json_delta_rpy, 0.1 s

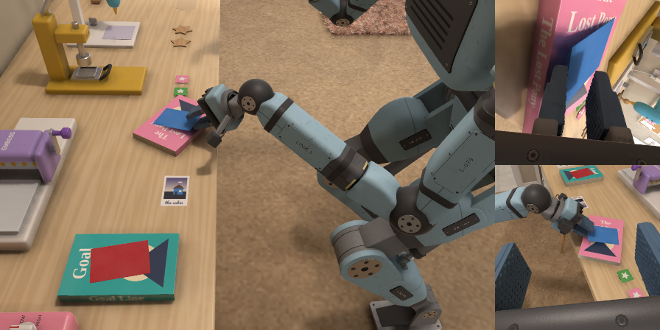R 505 -219 1056, 31 93 -20, 94 -28 19, 94. L 626 39 805, 75 -32 -57, 53 -22 82, 20. Camera 563 852 1434, -5 -72 -69, -100 4 4

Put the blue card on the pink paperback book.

{"left": {"position": {"x": -4.1, "y": 1.7, "z": 2.0}}}
